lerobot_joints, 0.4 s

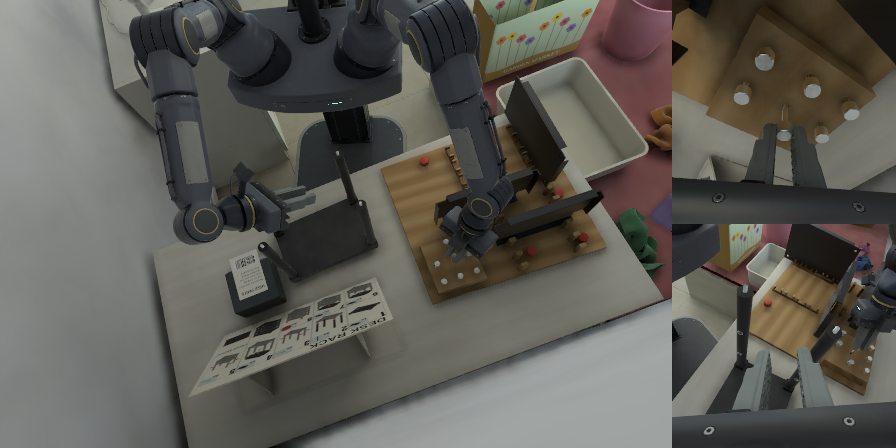R joints -23 59 -23 57 47 97 37, 512 43 328, -48 65 -59, 63 72 28, 22. L joints 7 55 -30 81 41 37 -97, 567 350 90, 25 -23 -94, 67 74 0, 12. Torso joints 581. Base. Camera 852 252 1092, -34 -17 -93, -5 98 -17
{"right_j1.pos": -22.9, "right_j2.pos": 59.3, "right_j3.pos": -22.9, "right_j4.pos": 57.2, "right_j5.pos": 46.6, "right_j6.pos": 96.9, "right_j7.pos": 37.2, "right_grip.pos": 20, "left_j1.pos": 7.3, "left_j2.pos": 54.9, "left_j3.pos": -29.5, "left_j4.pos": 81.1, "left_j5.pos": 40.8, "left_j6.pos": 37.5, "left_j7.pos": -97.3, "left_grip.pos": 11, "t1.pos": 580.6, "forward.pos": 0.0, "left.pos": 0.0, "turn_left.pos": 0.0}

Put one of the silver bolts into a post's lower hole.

{"right_j1.pos": -22.9, "right_j2.pos": 59.3, "right_j3.pos": -22.9, "right_j4.pos": 57.2, "right_j5.pos": 46.6, "right_j6.pos": 97.0, "right_j7.pos": 37.2, "right_grip.pos": 20, "left_j1.pos": -2.5, "left_j2.pos": 44.3, "left_j3.pos": -34.7, "left_j4.pos": 88.0, "left_j5.pos": 34.6, "left_j6.pos": 42.8, "left_j7.pos": -98.0, "left_grip.pos": 0, "t1.pos": 580.2, "forward.pos": 0.0, "left.pos": 0.0, "turn_left.pos": 0.0}
